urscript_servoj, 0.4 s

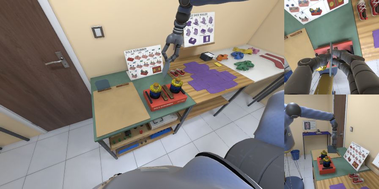R joints 133 46 -131 100 -70 30 -118, 782 -361 1084, 3 13 -99, -21 -97 -13, 0, tips 0 -11 176, 15 10 177, -15 10 177. Torso joints 635. Head -12 47. Camera 134 -23 1450, 67 -14 -73, -21 -98 0
servoj([2.3126, 0.7983, -2.2874, 1.7368, -1.2218, 0.5238, -2.0653])
rq_move(255)
set_thumb([0.000, -0.011, 0.176])
set_index([0.015, 0.010, 0.177])
set_middle([-0.015, 0.010, 0.177])
set_torso([0.635])
set_head([-0.2088, 0.8188])

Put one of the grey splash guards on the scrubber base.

servoj([2.4244, 0.8967, -2.4104, 1.7038, -1.2789, 0.6225, -2.5109])
set_thumb([0.000, 0.006, 0.167])
set_index([0.015, -0.003, 0.172])
set_middle([-0.015, -0.003, 0.172])
